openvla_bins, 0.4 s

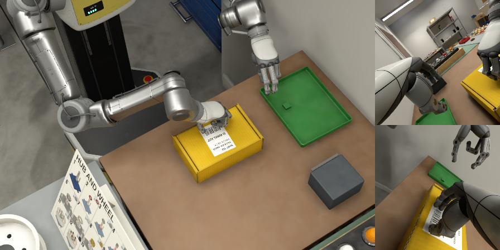R 77 1 1840, 6 54 84, 91 -38 18, 44, tips 14 20 134, 25 80 135, 6 81 135, -11 44 72. L 243 -127 1796, 18 82 54, -24 -50 83, 58, tips 13 -14 135, 26 -88 136, 7 -89 136, -11 -43 71. Base. Camera 1646, -5 -53 -85

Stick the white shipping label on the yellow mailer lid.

115 115 89 128 136 136 101 128 128 128 128 130 128 128 129 128 128 128 127 128 128 128 128 128 128 144 128 128 128 128 128 128 128 128 128 128 128 128 128 128 128
